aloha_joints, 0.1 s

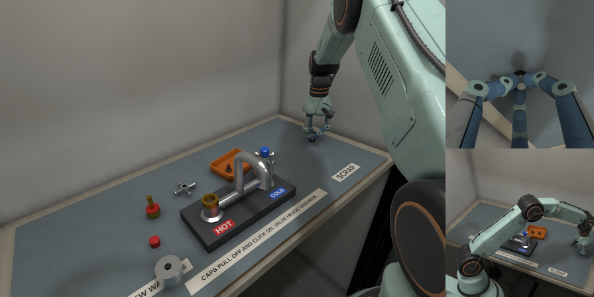R joints 43 48 71 6 56 -77, 440 -426 39, 0 0 -100, 86 50 0, 6, tips 0 -9 146, 11 6 146, -10 6 146. Torso joints 279. Base. Camera -1 254 456, 72 -47 -51, -58 -81 -8
[0.750, 0.838, 1.237, 0.110, 0.972, -1.336, 0.04, 0.000, -0.009, 0.146, 0.011, 0.006, 0.146, -0.010, 0.006, 0.146, 0.279, 0.000, 0.000, 0.000]

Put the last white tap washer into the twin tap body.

[0.750, 0.837, 1.237, 0.110, 0.973, -1.336, 0.00, 0.000, 0.003, 0.140, -0.004, -0.003, 0.137, 0.005, -0.003, 0.137, 0.279, 0.000, 0.000, 0.000]
